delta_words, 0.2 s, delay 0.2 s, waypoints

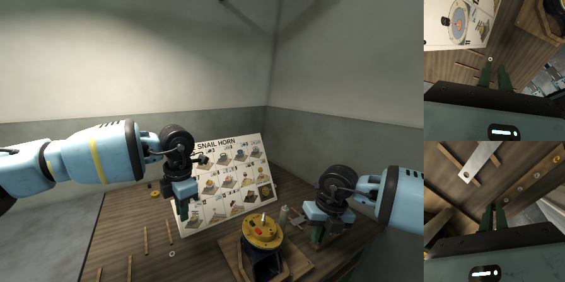R 323 437 329, -1 100 1, 100 1 -9, 8. L -81 326 319, 0 100 0, 56 0 -83, 16. Base. Camera 467, 0 34 94, 100 0 0

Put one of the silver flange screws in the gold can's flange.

R up 20 tipaway 0 close 3 L right 0 tipaway 0 B500500500
